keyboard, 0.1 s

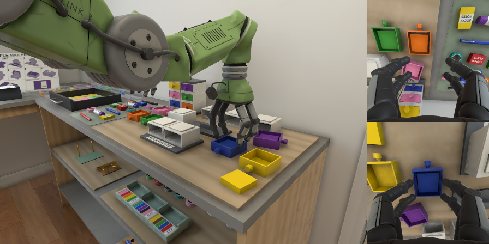R 123 221 552, 0 100 0, -65 0 76, 57, tips 18 -37 147, 18 37 147, -18 36 146, -18 -36 147. L -172 165 901, 0 100 0, -74 0 67, 71, tips 18 43 147, 18 -44 147, -18 -44 147, -18 44 147. Base. Camera 275, -1 32 95, 100 2 0

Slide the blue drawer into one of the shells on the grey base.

R> a1 r5 i1 z3 thumb 0 -2 0 index 0 3 0 middle 0 3 0 ring 0 -3 0 L> a1 f4 s6
